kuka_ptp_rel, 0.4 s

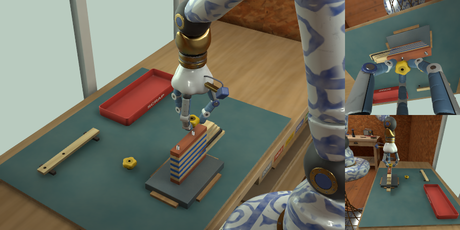R joints 10 12 -9 120 2 48 -65, 412 -112 1018, 0 0 -100, 70 71 0, 29, tips 0 -22 146, 19 11 146, -20 12 146. Torso joints 577. Base. Camera -34 610 1638, 46 -67 -58, -83 -56 -1

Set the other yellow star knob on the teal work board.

PTP_REL {A1 -1.87, A2 9.32, A3 -1.06, A4 -15.12, A5 1.98, A6 6.10, A7 13.65}
GRIP(14.3)
